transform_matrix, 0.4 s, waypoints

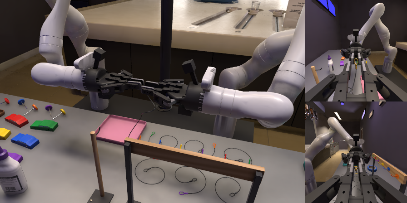R 456 78 291, 0 100 8, 100 0 0, 10. L 456 131 287, 0 -100 0, -100 0 0, 24. Camera 1007 348 603, -80 -31 -52, -36 93 0
right matrix: 0.003 1.000 -0.003 0.456 -0.085 0.003 0.996 0.078 0.996 -0.003 0.085 0.291; gripper: 0.010
left matrix: 0.000 -1.000 -0.002 0.456 -0.001 0.002 -1.000 0.131 1.000 0.000 -0.001 0.287; gripper: 0.024

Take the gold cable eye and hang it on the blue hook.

right matrix: 0.002 0.995 0.099 0.458 0.033 -0.099 0.995 0.075 0.999 0.001 -0.033 0.292; gripper: 0.008
left matrix: -0.002 -1.000 -0.002 0.456 -0.020 0.002 -1.000 0.183 1.000 -0.002 -0.020 0.288
